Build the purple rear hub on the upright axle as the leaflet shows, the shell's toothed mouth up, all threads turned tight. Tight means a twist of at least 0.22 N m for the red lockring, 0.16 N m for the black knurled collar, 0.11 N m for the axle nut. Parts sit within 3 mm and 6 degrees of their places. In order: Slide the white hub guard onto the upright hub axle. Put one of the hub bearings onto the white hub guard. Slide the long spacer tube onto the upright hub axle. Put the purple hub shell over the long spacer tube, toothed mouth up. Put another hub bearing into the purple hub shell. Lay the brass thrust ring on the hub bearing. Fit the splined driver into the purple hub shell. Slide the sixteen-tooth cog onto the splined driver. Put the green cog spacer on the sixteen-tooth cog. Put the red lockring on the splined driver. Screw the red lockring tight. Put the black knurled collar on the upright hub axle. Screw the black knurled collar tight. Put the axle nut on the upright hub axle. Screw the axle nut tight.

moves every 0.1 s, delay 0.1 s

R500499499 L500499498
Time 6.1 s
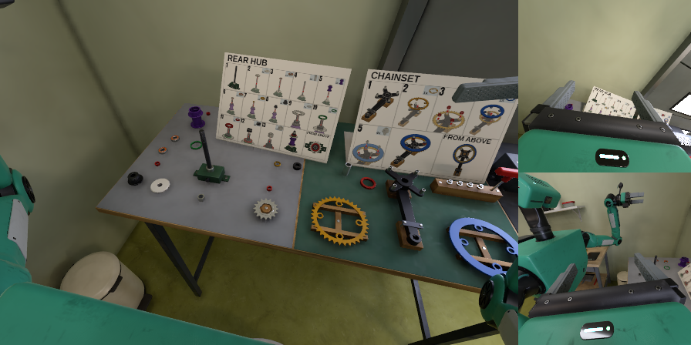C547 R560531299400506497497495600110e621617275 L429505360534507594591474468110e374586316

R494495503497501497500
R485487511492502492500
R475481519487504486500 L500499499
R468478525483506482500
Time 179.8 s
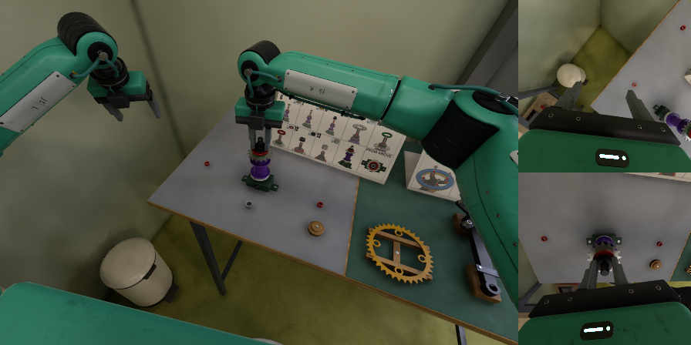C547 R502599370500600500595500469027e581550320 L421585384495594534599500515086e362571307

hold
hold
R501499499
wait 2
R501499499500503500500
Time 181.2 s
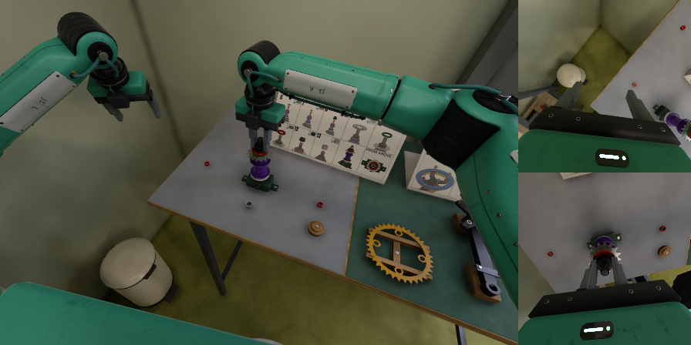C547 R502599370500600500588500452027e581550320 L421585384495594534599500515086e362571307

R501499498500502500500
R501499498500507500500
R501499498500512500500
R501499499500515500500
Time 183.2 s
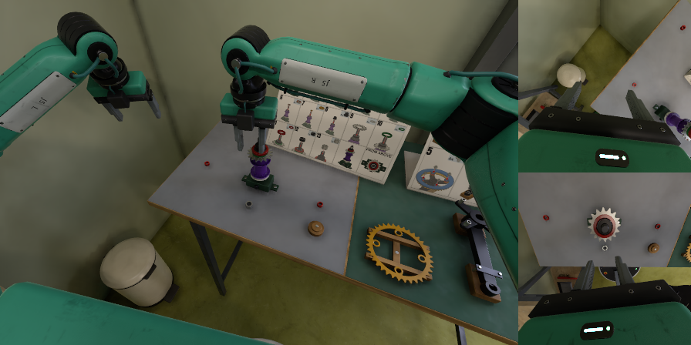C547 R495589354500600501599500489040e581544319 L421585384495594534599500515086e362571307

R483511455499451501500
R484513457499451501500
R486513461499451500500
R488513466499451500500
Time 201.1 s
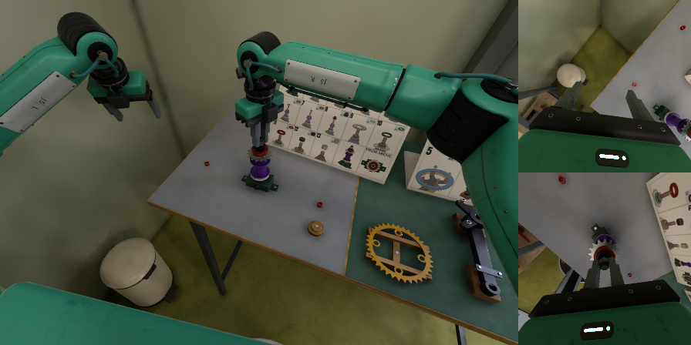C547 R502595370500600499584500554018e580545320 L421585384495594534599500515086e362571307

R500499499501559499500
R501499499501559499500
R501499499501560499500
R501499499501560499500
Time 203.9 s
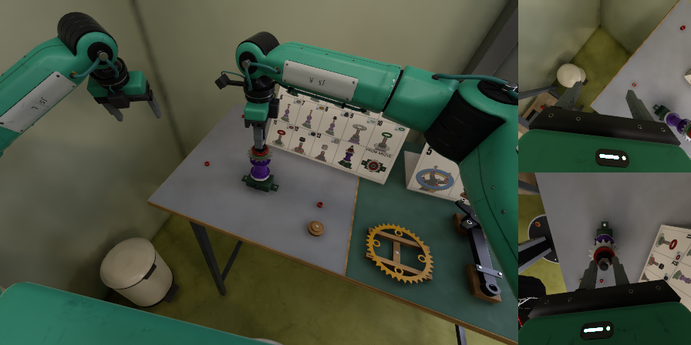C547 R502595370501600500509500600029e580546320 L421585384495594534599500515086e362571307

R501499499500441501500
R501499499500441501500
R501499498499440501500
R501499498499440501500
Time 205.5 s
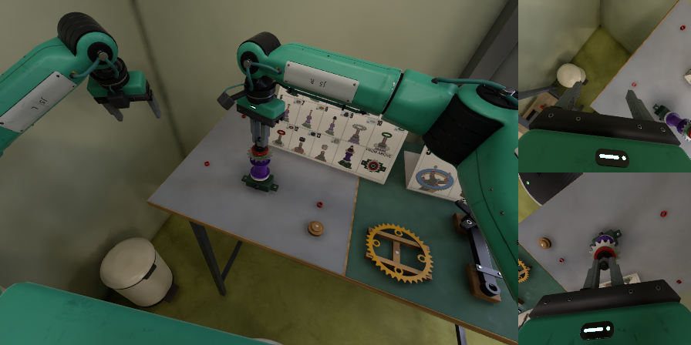C547 R502595370500600499432500573018e580548320 L421585384495594534599500515086e362571307

R500499499501559499500
R500499499501559499500
R500499499501560499500
R500499499501560499500
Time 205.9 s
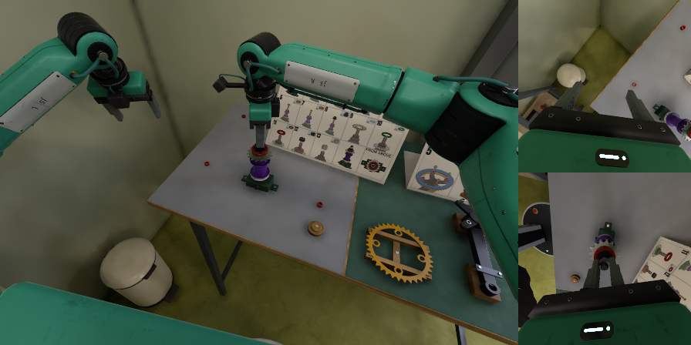C547 R502595370500600500512500599018e580547320 L421585384495594534599500515086e362571307

R500499499501559499500
R500499499501559499500
R500499499501559499500
R500499499501559499500
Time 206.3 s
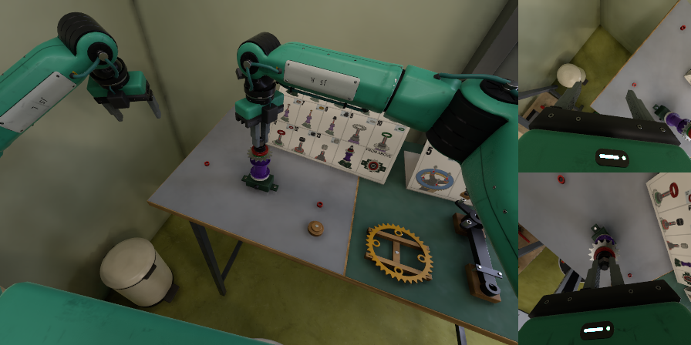C547 R502595370500600500584500554018e580546320 L421585384495594534599500515086e362571307

R501499499501559499500
R501499499501560499500
R501499499501560498500
R501499499501559498500
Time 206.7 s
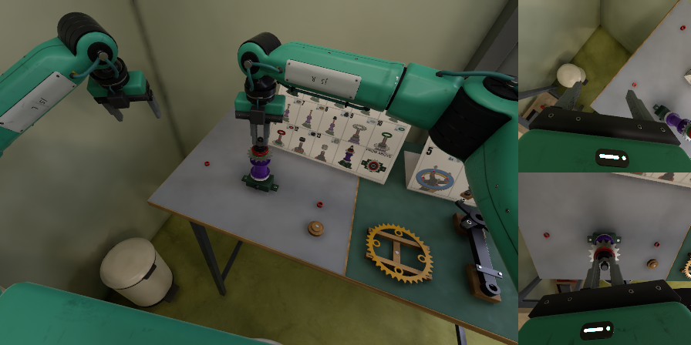C547 R502595370499600499595500470018e580544319 L421585384495594534599500515086e362571307

R501499499501559498500
R501499499501560499500
R501499499501560499500e496493500
R501499499500555499500
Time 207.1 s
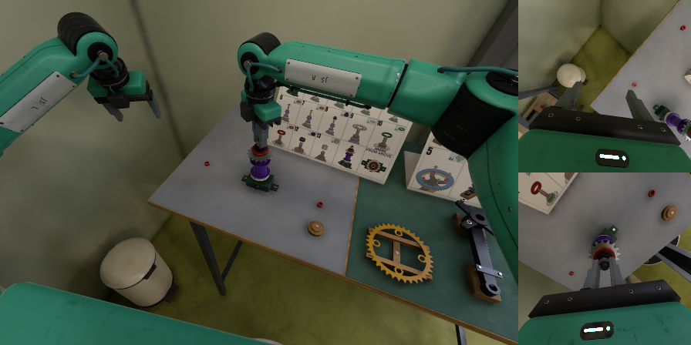C547 R502596370500600500539500408018e580543319 L421585384495594534599500515086e362571307

R501499499500534499500
R501499499500513499500
hold
hold
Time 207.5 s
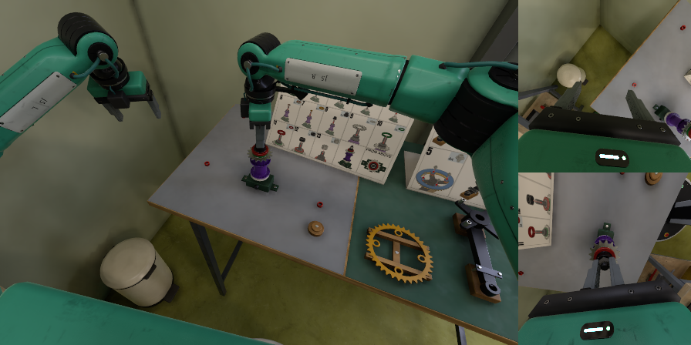C547 R502596370500600500498500400018e580541319 L421585384495594534599500515086e362571307

R501499499500476499511
R501499499500451500500
R501499499499441500500
R501499498499441500500
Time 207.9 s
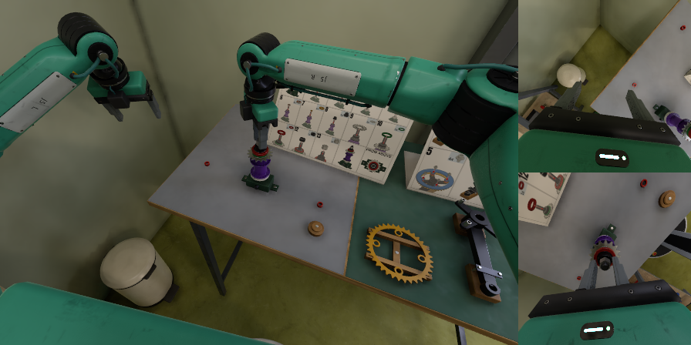C547 R502596370500600500542500409029e580541319 L421585384495594534599500515086e362571307

R501499498499441500500
R501499498500441500500
R501499498500440501500
R501499498499441501500
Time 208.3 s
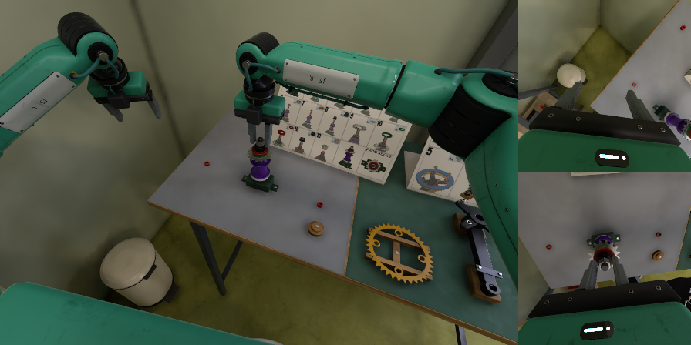C547 R502596370501600500596499473029e580543319 L421585384495594534599500515086e362571307

R501499499499441501500
R500499499499440501500
R501499499499441501500
R501499499500441501500
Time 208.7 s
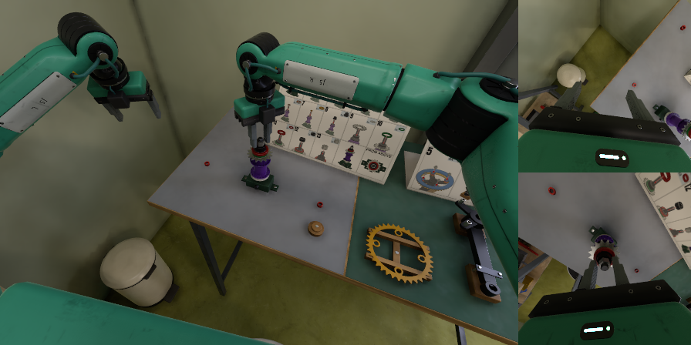C547 R502596370501600499582500557029e580545319 L421585384495594534599500515086e362571307

R501499498500441501500
R501499498499440500500
R501499499499441500500
R500499499499441501500
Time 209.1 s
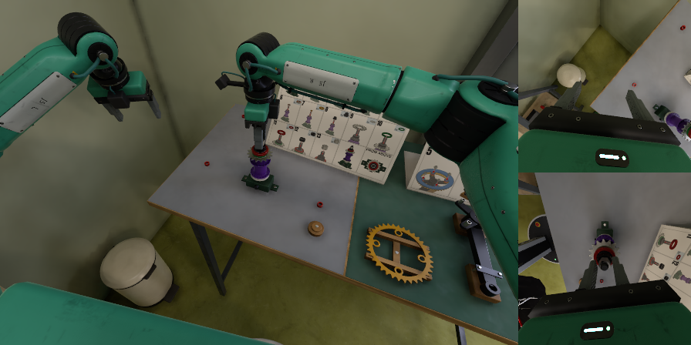C547 R502596370501600500509500600029e580546320 L421585384495594534599500515086e362571307

R501499498499441501500
R501499498499441501500
R501499499499441501500
R501499499499441501500
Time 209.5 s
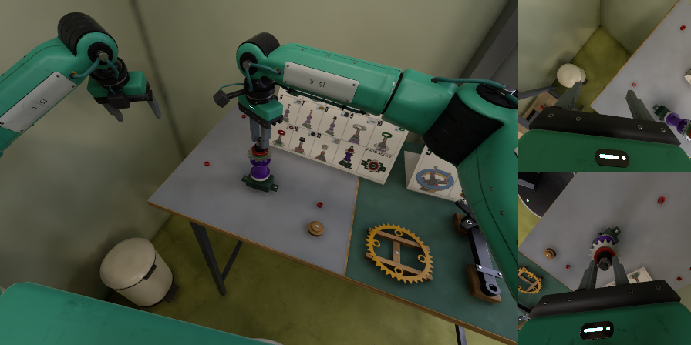C547 R502596370501600500430501571029e580547320 L421585384495594534599500515086e362571307

R501499498500441501500
R501499498500440500500
R501499499499441500500
R500499499499449500471
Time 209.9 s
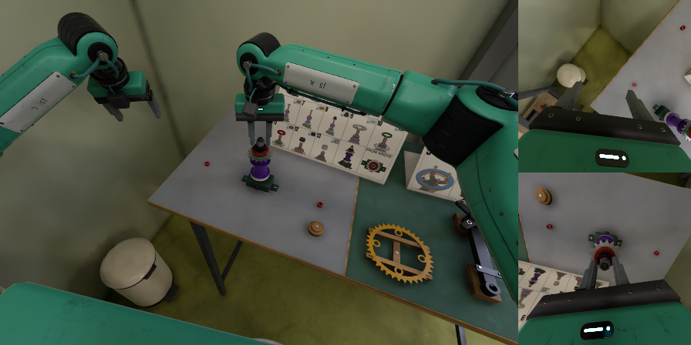C547 R502596370501600500400501492029e580548320 L421585384495594534599500515086e362571307

R501499498500489500500
R501499498501532500500
R501499498501555500500
R501499498501557499500
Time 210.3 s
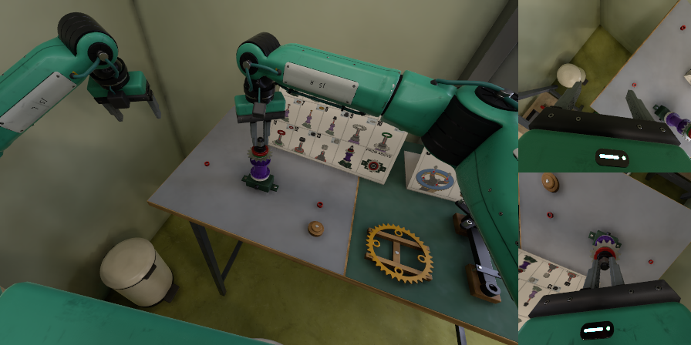C547 R502596370501600500400501494018e580548320 L421585384495594534599500515086e362571307

R501499498501543499500
R500499499501529499500
R500499499500521500500
R500499499500520500500
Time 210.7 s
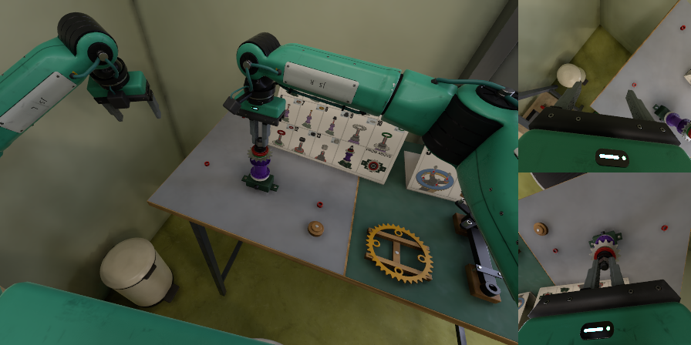C547 R502596370501600500414501550018e580548320 L421585384495594534599500515086e362571307

R500499499501520499500
R500499499501522499500
R500499499501535499500
R500499499501550499500
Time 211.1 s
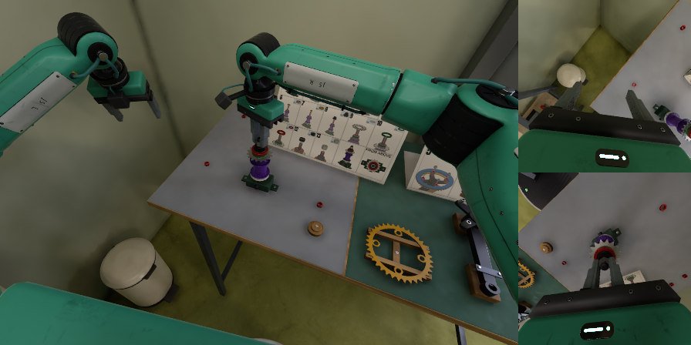C547 R502596370501600500435500576018e580548320 L421585384495594534599500515086e362571307

R500499499501557499500
R500499499501559500500
R500499499501559500500
R500499499501559499500
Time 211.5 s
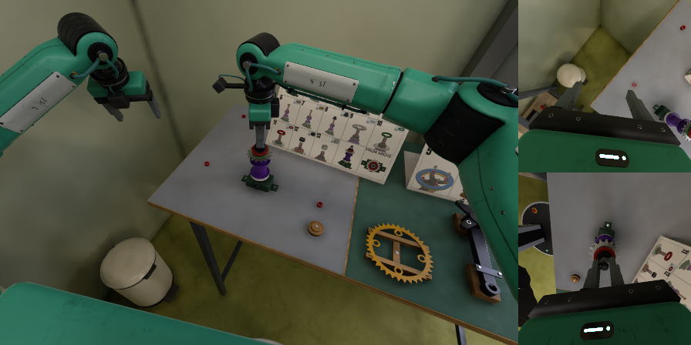C547 R502596370501600500512500599018e580547320 L421585384495594534599500515086e362571307

R500499499501559499500
R500499499501560499500
R500499499502560499500
R500499499502559499500
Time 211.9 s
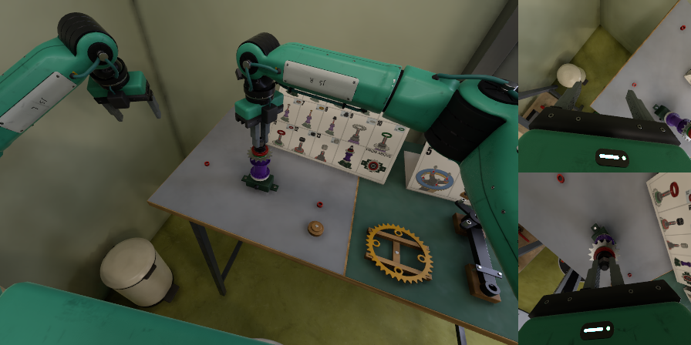C547 R502596370501600499584500554018e580546320 L421585384495594534599500515086e362571307

R501499499502559499500
R501499499502559499500
R501499499502559499500
R501499499501559499500
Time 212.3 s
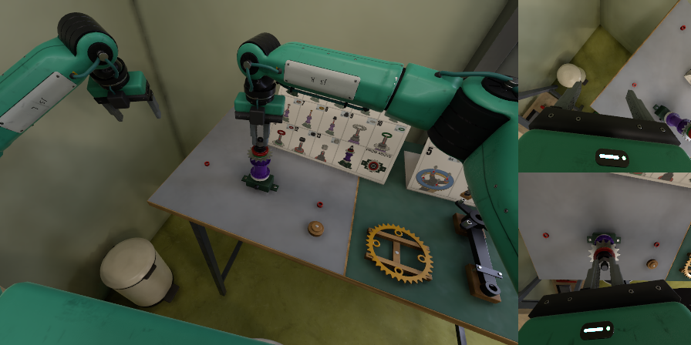C547 R502596370500600500596500471018e580545319 L421585384495594534599500515086e362571307

R501499499501559499500e496493500
R501499499501559498500
R501499499501560498500
R501499499501556499500
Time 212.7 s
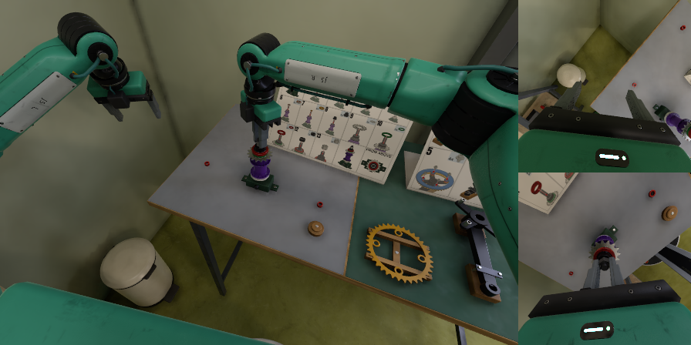C547 R502596370500600500539500408018e580542319 L421585384495594534599500515086e362571307

R501499499500535499500
R501499499500513499500
hold
hold
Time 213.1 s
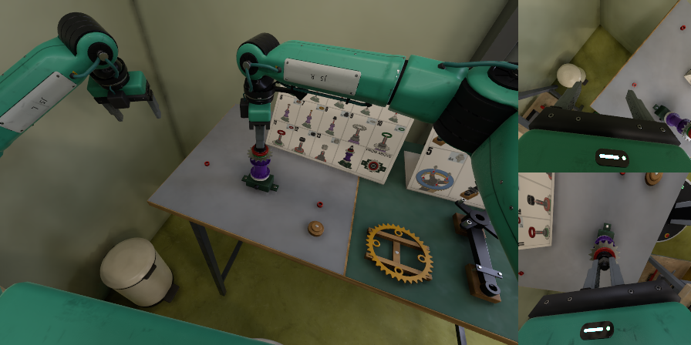C547 R502596370501600500498500400018e580541319 L421585384495594534599500515086e362571307

R501499499500476500511
R501499499500452500500
R501500498499441500500
R501499498499440500500
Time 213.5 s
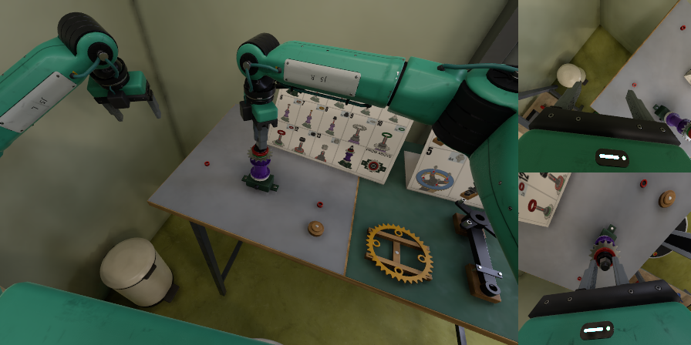C547 R502596370501600500541500409029e580541319 L421585384495594534599500515086e362571307

R501499498500441501500
R501499498500441501500
R501499499499440501500
R501499499499440500500
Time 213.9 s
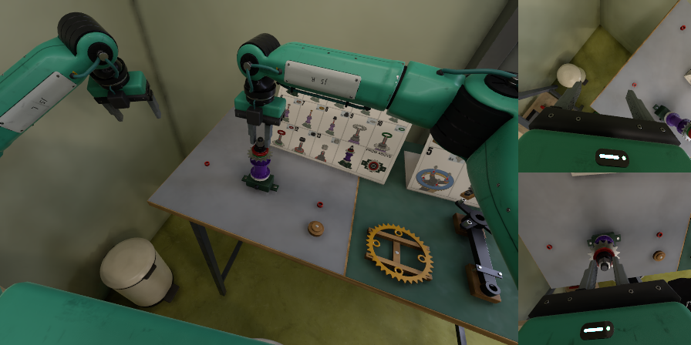C547 R502596370500600500596500473029e580543319 L421585384495594534599500515086e362571307

R501499499500441501500
R501499498500441501500
R501499498500441501500
R500499498500441501500
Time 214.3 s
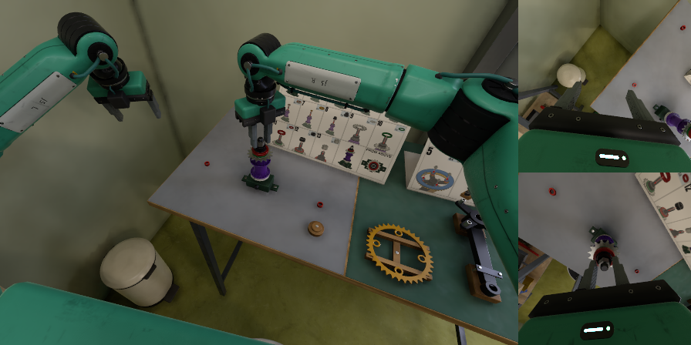C547 R502596370500600500583500556029e581545319 L421585384495594534599500515086e362571307

R500499499499440500500
R501499499499441500500
R501499499499441501500
R502499498500441501500
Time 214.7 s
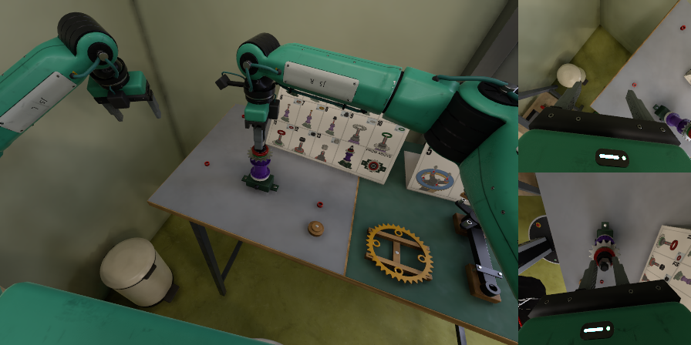C547 R502596370500600500510500600029e580547320 L421585384495594534599500515086e362571307

R501499498500440501500
R501499499500441500500
R500499499500441500500
R500499499499440501500
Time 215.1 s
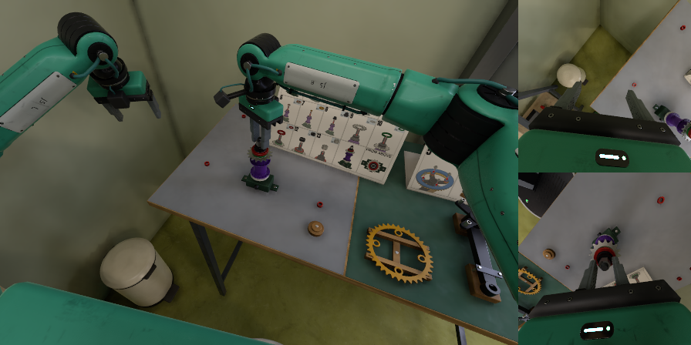C547 R502596370500600500430500571029e580548320 L421585384495594534599500515086e362571307

R501499498499441501500
R501499498500441500500
R501499498500441500500
R501499499499449500471
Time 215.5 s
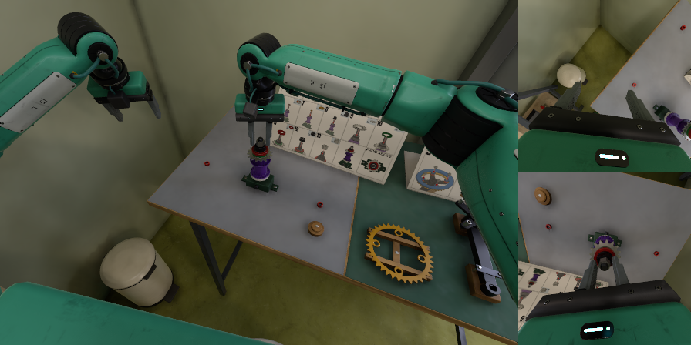C547 R502596370500600500400500492029e580548320 L421585384495594534599500515086e362571307

R501499499500489500500
R501499499501532500500
R501499498501555500500
R501499498501559499500
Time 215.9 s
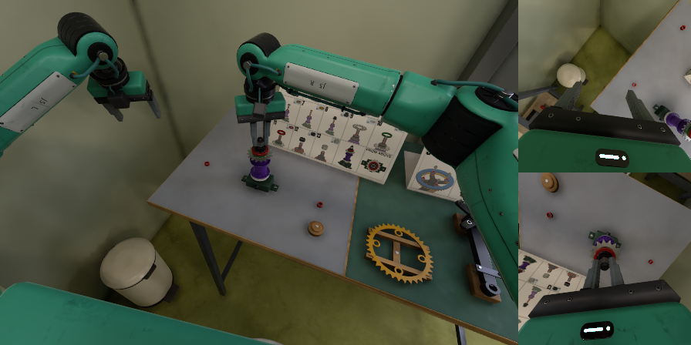C547 R502596370500600500400500494018e580549320 L421585384495594534599500515086e362571307

R501499498501559499500
R501499498501560499500
R501499498501560499500
R501500499501559499500
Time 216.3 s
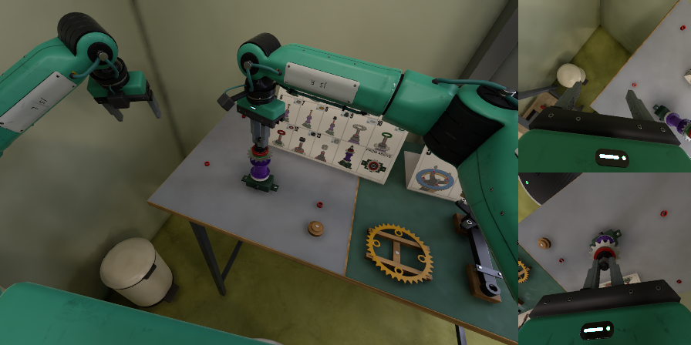C547 R502596370500600500432500573018e580548320 L421585384495594534599500515086e362571307

R501500499501559499500
R501500499501559499500
R501500499501560499500
R501499499501560499500
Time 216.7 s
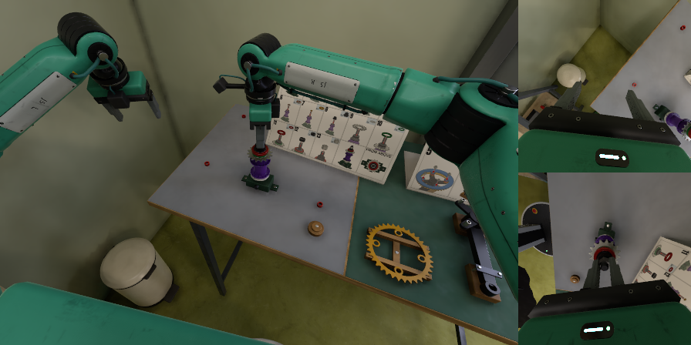C547 R502596370500600500512500599018e580547320 L421585384495594534599500515086e362571307

R501500499501560499500
R501500499501559499500
R501500499501559499500
R501500499501559499500
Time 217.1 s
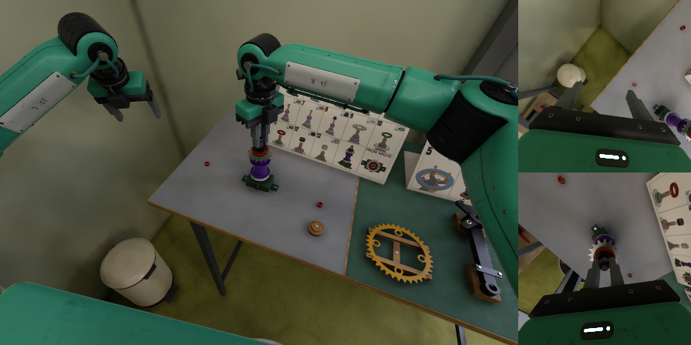C547 R502596370500600500584500555018e580546320 L421585384495594534599500515086e362571307

R501500499501560499500
R501499499501559499500
R501499499501559499500
R501500499501559499500
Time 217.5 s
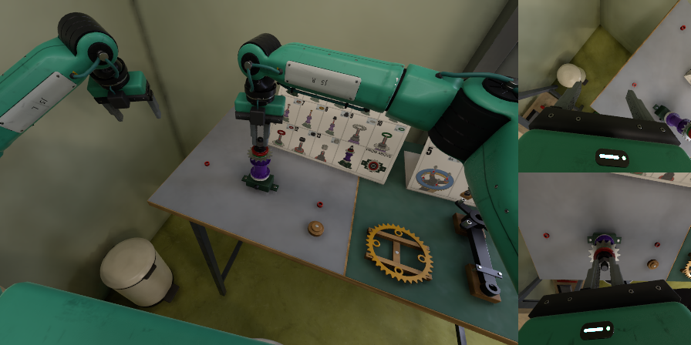C547 R502596370499600500596501471018e581545319 L421585384495594534599500515086e362571307

R501500499500559498500
R501500499500559498500e494492500
R501500499501560499500
R501499499500493500500
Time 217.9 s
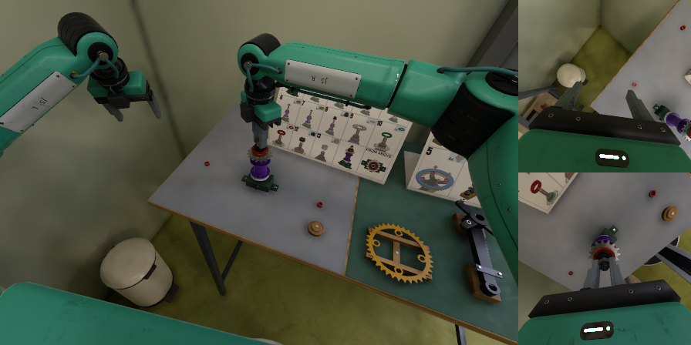C547 R502596370500600500540500408019e580543319 L421585384495594534599500515086e362571307

hold
hold
hold
R501499499500500500500
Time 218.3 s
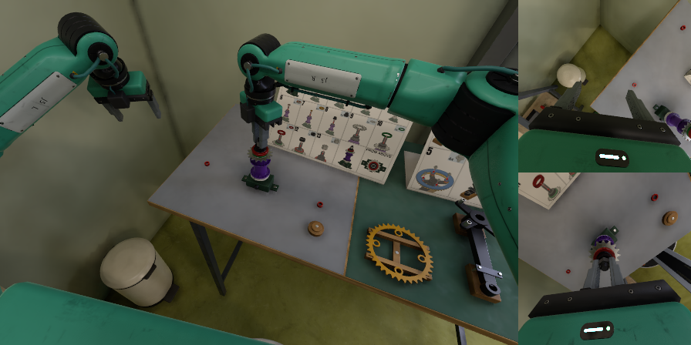C547 R502596370500600500555500416018e580542319 L421585384495594534599500515086e362571307

hold
R501499499500504500500
R501499499500509500500
R501499499500512500500
R501499499500513500500
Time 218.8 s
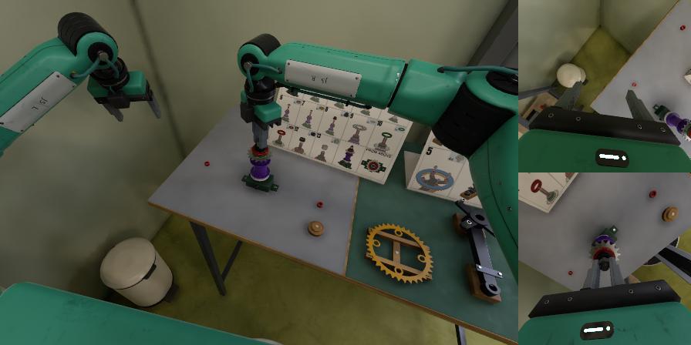C547 R502596370500600500549500413018e580542319 L421585384495594534599500515086e362571307

R501499499500513500500
R501499499500513499500
R501499499500509499500
R500499498500505500500
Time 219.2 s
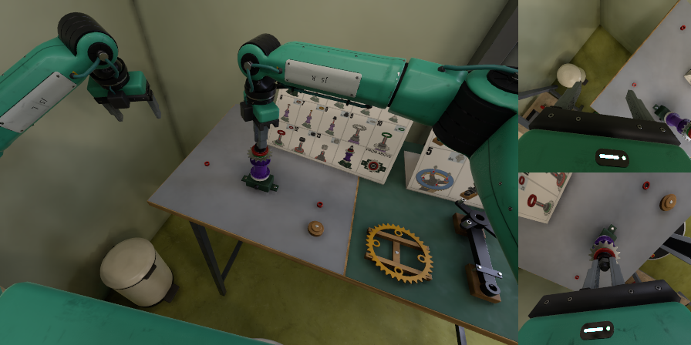C547 R502596370500600500534500406019e580542319 L421585384495594534599500515086e362571307

hold
hold
hold
hold
R500499499500501500513
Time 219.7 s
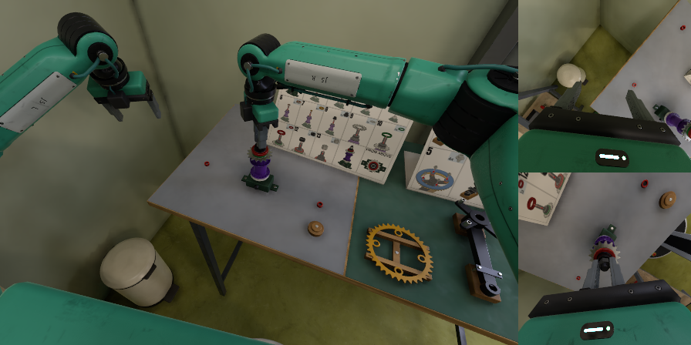C547 R502596370500600500533500406019e580542319 L421585384495594534599500515086e362571307

hold
hold
hold
R502498498500501500507
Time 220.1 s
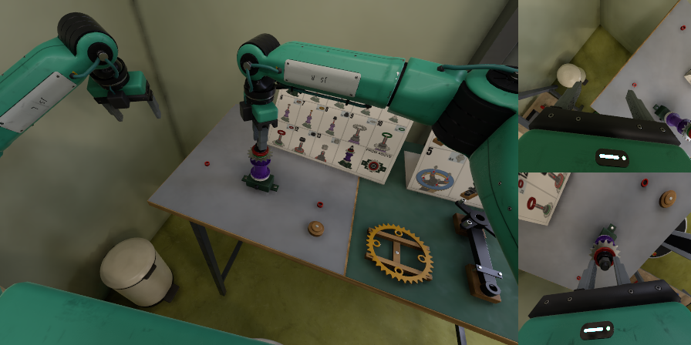C547 R501596370500600500532500405032e580542319 L421585384495594534599500515086e362571307

R502489497
R502477496500500500511
R504466492
R506461486500500500507
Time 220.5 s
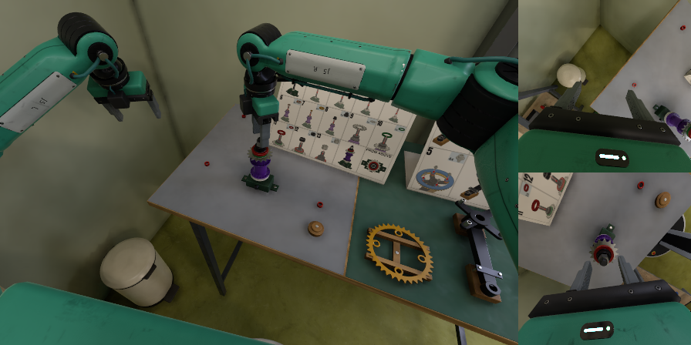C547 R502590369500600500532500405050e580539318 L421585384495594534599500515086e362571307

R508460480
R509463478
R509471480
R507480484
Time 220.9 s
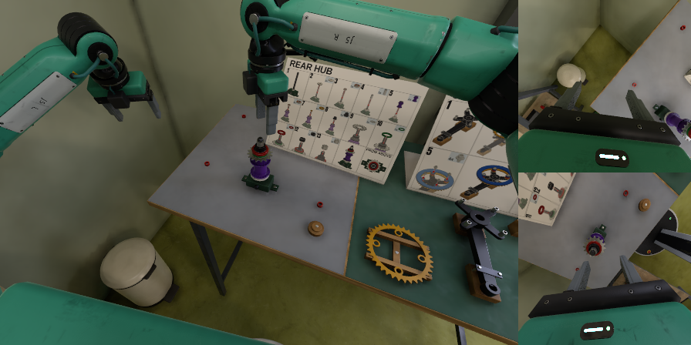C547 R505574362500600500532500405057e585531316 L421585384495594534599500515086e362571307

R504490490
R502496496500500500503
hold
hold
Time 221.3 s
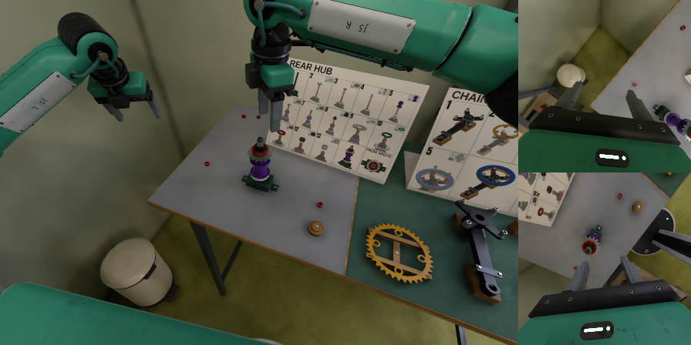C547 R506570359500600500532500405060e588528314 L421585384495594534599500515086e362571307

hold
hold
hold
hold
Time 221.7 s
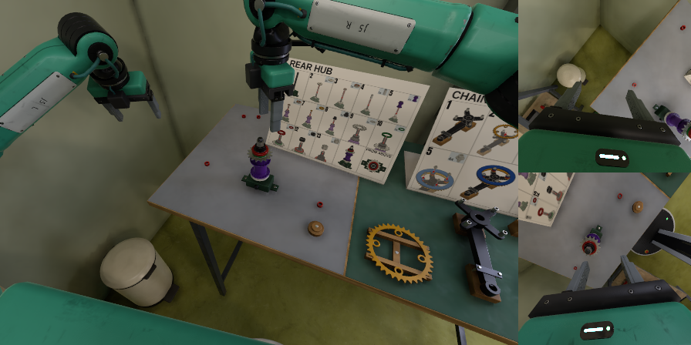C547 R506570359500600500532500405060e588528314 L421585384495594534599500515086e362571307

hold
hold
hold
hold
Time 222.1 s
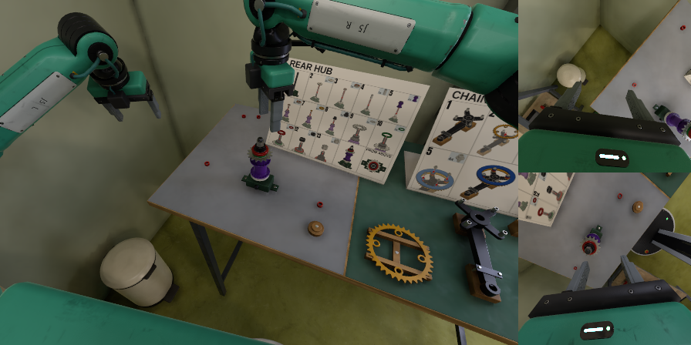C547 R506571359500600500532500405060e588528314 L421585384495594534599500515086e362571307

done
